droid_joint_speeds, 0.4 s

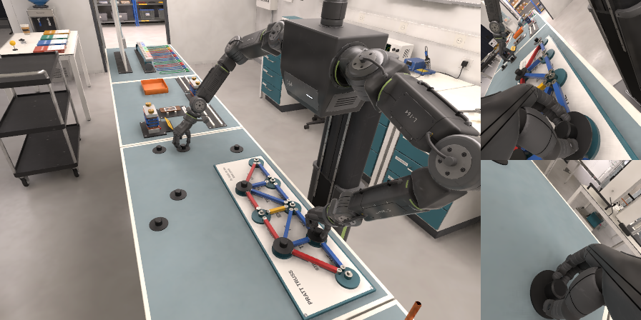R joints 26 72 -73 82 95 -7 -22, 417 -441 17, 0 0 -100, 96 28 0, 26, tips 13 18 105, 20 57 106, 5 57 106, -8 34 55, -18 33 50. L joints 49 82 -124 125 59 -7 -42, 154 245 48, -1 0 -100, -11 99 0, 22, tips 13 -19 105, 20 -54 106, 5 -54 106, -8 -36 47, -18 -35 43. Torso joints 904. Base. Camera 639 757 737, -33 -77 -55, -93 37 3

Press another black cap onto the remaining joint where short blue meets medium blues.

[-0.01, 0.00, 0.01, -0.01, 0.03, -0.01, -0.03, 0.95, -0.001, 0.006, 0.000, 0.000, -0.016, 0.000, 0.000, -0.018, 0.000, 0.000, 0.000, 0.000, 0.000, 0.000, 0.000, -0.04, 0.01, 0.33, 0.27, -0.52, -0.32, 0.76, 0.45, 0.000, 0.018, -0.001, 0.000, -0.032, -0.003, 0.000, -0.030, -0.003, 0.000, 0.004, 0.015, -0.001, 0.003, 0.011, 0.000, 0.000, 0.000, 0.000]
